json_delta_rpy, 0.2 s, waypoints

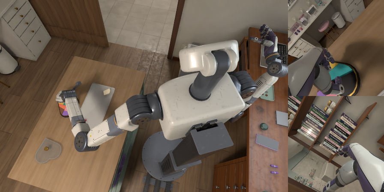R 347 -491 468, 87 48 9, 48 -88 3, 96, tips 15 -12 123, 21 106 124, 4 106 125, -13 107 122, -28 104 102. L 447 642 33, 1 0 -100, -69 -73 -1, 25, tips 16 -18 106, 17 -74 107, 6 -43 74, -10 -40 66, -22 -39 60. Base. Camera -196 283 1164, 43 -12 -90, -26 -97 1

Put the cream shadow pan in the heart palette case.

{"right": {"position": {"x": -0.3, "y": -0.3, "z": -0.1}}, "left": {"position": {"x": 1.8, "y": -56.3, "z": 5.5}, "rotation": {"roll": -0.1, "pitch": 0.0, "yaw": -6.9}, "grip": 0.30, "thumb": {"thumb_x": -0.5, "thumb_y": 2.5, "thumb_z": 1.0}, "index": {"index_x": -0.5, "index_y": -4.0, "index_z": 0.0}, "middle": {"middle_x": 0.0, "middle_y": -0.6, "middle_z": -0.6}, "ring": {"ring_x": 0.0, "ring_y": -0.1, "ring_z": -0.1}, "little": {"little_x": 0.2, "little_y": 0.0, "little_z": 0.0}}, "base": {"forward": -0.1, "left": 0.0, "turn_left": 0.0}}
